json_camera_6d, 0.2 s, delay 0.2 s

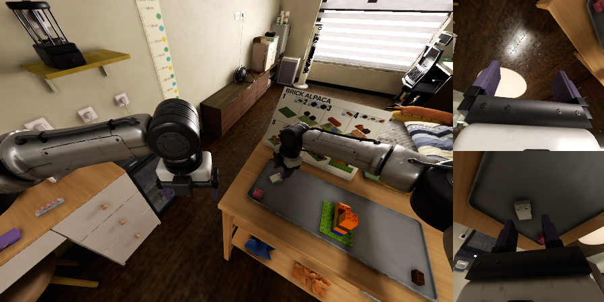R 221 76 629, 0 73 69, 32 65 -69, 45. L -79 91 365, 0 72 69, 100 0 0, 94. Base. Camera 571, 0 -72 -69
{"right": {"position": [0.221, 0.076, 0.629], "rotation": [0.946, -0.223, 0.237, 0.325, 0.651, -0.686], "gripper": 0.045}, "left": {"position": [-0.079, 0.091, 0.365], "rotation": [-0.004, -0.694, 0.720, 1.000, -0.002, 0.004], "gripper": 0.094}, "base": [0.000, 0.000, 0.000]}

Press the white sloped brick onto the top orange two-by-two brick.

{"right": {"position": [0.215, 0.091, 0.656], "rotation": [0.959, -0.197, 0.206, 0.285, 0.665, -0.690], "gripper": 0.045}, "left": {"position": [-0.078, 0.091, 0.364], "rotation": [-0.004, -0.693, 0.720, 1.000, -0.003, 0.003], "gripper": 0.094}, "base": [0.000, 0.000, 0.000]}
